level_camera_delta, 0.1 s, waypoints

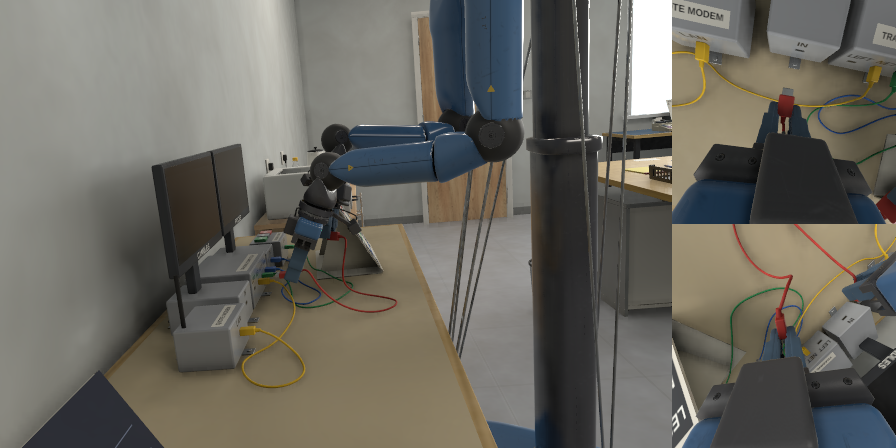R -45 267 1211, -19 94 -30, -50 -35 -79, 10. L -116 310 1058, -42 91 1, 3 0 100, 19. Base. Camera 411, -2 20 98, 100 9 0

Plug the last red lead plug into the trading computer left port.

R435523483484462507490 L447547513501501500481 B500499500
